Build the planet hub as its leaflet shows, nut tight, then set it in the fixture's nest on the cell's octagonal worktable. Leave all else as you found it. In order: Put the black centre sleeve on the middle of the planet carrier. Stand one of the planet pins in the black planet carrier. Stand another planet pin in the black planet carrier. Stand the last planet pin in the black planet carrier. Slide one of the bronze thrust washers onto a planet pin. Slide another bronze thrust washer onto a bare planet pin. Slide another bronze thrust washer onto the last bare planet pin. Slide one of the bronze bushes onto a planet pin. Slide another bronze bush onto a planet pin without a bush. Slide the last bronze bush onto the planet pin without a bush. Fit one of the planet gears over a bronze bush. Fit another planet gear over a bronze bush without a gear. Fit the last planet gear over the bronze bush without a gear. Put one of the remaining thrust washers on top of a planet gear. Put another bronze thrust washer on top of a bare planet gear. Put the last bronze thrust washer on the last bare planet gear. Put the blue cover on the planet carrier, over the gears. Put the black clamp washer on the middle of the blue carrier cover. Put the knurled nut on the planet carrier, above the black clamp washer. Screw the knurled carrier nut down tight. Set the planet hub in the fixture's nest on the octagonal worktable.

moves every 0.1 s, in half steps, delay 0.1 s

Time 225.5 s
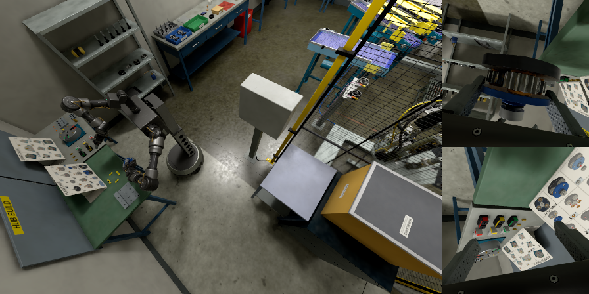C564 R185788408431571484502480402110e207688436 L249817373441543569424499435087e345761306

L573486539502542500500
R501500502504496501500 L573488539500542500500
R501500502517480504500e513492499 L567488536502542500500
R500500502535462507500e523484500 L568490534502542500500
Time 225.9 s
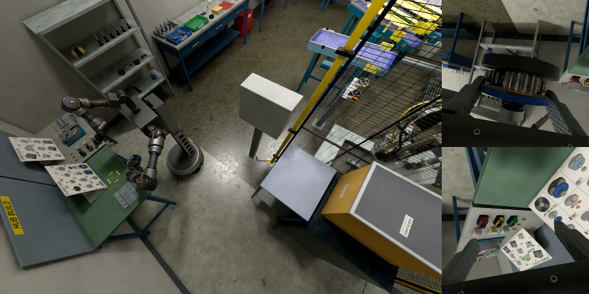C564 R185788408431571484504482402110e207688435 L263815380462543582409500458087e345756305

R500498502551446511500 L566490531502542500500
R502498500562436514500 L566490531500544500500
R502498500566432515500 L564492531500544500500
R500500502568430515500 L564492531502544500500e460474502
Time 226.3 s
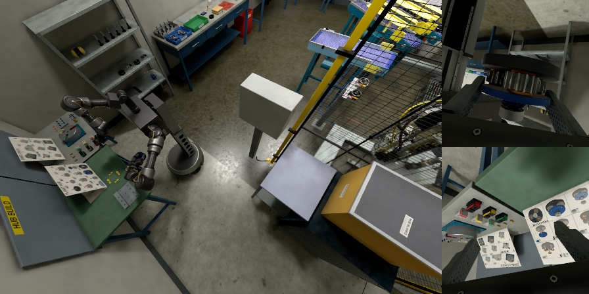C564 R185788408431571484540518410110e209686435 L275814386487543589401499486087e341752305

R500500502566430515500 L567492530502542499500e460472504
R501500502568428515500 L569494528502542499500
R501498502568430515500 L568494526500542498500
R501498502568430515500e498500500 L568494526500544500500
